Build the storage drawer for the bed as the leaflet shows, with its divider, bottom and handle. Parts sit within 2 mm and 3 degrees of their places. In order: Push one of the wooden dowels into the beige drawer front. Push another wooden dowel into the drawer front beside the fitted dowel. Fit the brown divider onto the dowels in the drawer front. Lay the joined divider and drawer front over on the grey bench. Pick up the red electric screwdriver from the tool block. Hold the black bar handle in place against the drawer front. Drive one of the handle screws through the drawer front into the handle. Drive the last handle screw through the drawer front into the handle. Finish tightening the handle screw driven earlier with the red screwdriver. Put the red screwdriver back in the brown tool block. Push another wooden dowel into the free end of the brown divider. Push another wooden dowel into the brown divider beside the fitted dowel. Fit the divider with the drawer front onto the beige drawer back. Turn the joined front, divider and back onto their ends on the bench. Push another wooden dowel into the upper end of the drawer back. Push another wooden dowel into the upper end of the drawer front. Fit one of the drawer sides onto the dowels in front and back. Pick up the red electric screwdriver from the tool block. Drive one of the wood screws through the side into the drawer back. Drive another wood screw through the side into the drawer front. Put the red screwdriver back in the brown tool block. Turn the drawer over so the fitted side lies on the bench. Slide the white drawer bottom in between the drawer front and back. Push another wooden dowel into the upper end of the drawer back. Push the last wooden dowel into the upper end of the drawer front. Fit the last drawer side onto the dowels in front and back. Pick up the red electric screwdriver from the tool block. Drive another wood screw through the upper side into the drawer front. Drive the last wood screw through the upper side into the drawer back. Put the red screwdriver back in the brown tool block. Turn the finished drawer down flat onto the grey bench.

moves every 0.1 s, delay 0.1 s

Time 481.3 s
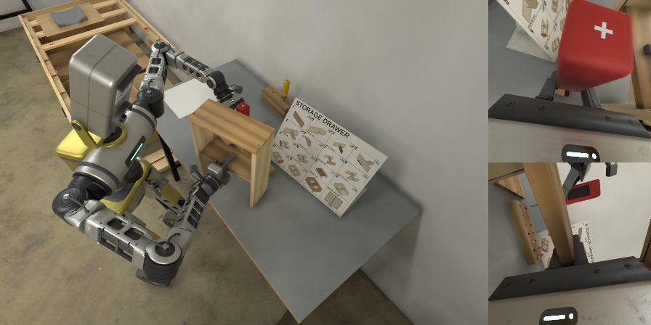C553 R490704413555500583500400500015e448673304 L499708455551571453432500426042e410664521

hold
hold
hold
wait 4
L502500500
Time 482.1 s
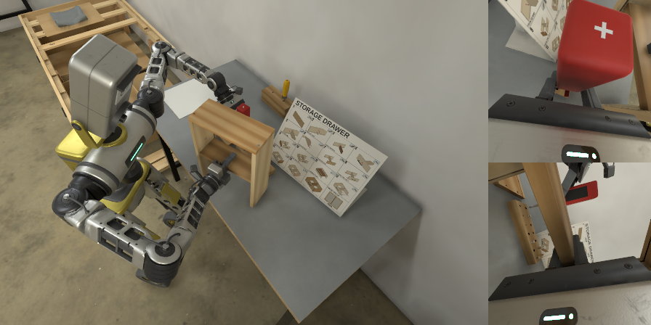C553 R490704413555500583500400500015e448673304 L499709455551572453432500426042e411664521

L505501499
L509502498
L512502497
L513503497
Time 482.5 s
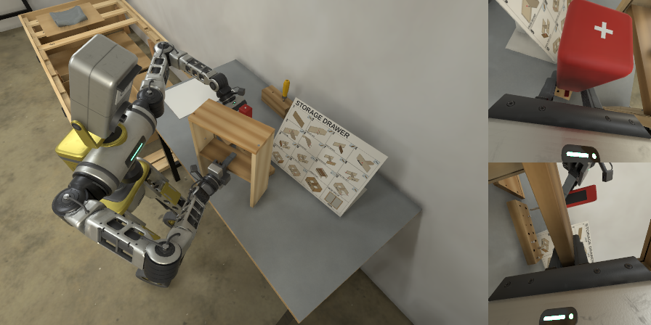C553 R490704413555500583500400500015e448673304 L502710454551572453432500426042e414664521

L511503498500499499500
L507504499
L503504500
L501504500
